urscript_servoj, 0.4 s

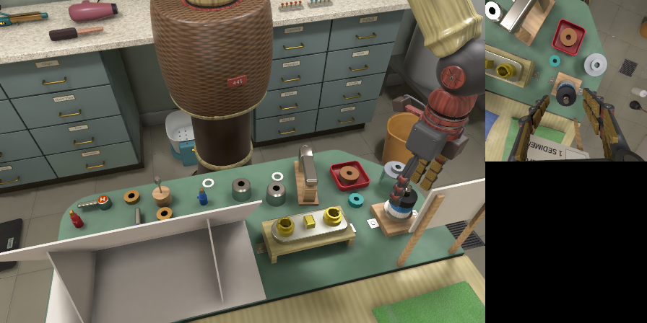R joints -13 49 24 61 0 46 0, 745 163 115, 0 0 -100, -23 97 -1, 73. Torso joints 402. Base. Camera 1041 -315 682, -65 25 -72, 39 92 -3
servoj([-0.2242, 0.8468, 0.4140, 1.0630, -0.0057, 0.8079, -0.0025])
rq_move(113)
set_torso([0.402])
set_base([0.000, 0.000, 0.0000])

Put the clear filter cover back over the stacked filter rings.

servoj([-0.2585, 0.7324, 0.4332, 1.1524, -0.0076, 0.8142, 0.0721])
set_base([0.000, 0.000, -0.0001])
